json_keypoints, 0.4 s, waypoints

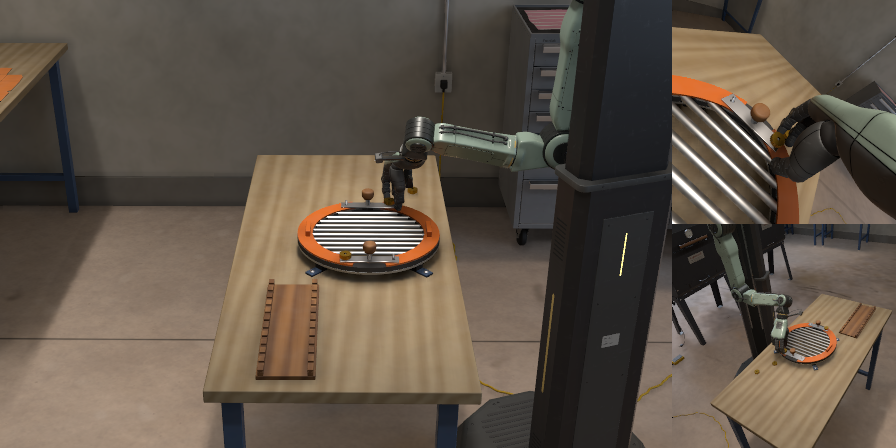R 328 346 69, 1 0 -100, 99 -12 1, 37, tips 20 33 149, 33 95 151, 8 83 150, -13 49 80. Base. Camera -1757 1200 1140, 85 -28 -45, -32 -95 0
{"arm": {"points": [326.8, 345.2, 189.3, 299.4, 349.2, 69.1, 356.0, 342.1, 69.5], "thumb": [20.1, 32.6, 148.7], "index": [33.4, 94.9, 151.3], "middle": [8.4, 82.6, 150.1], "ring": [-13.4, 48.5, 80.0]}, "base": [0.0, 0.0, 0.000]}

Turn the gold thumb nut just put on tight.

{"arm": {"points": [368.1, 352.6, 187.9, 344.9, 356.0, 67.7, 392.7, 350.0, 68.0], "thumb": [20.3, 32.8, 148.5], "index": [30.3, 78.3, 149.3], "middle": [8.1, 79.4, 149.2], "ring": [-13.4, 48.5, 80.1]}, "base": [-0.6, 0.0, 0.001]}
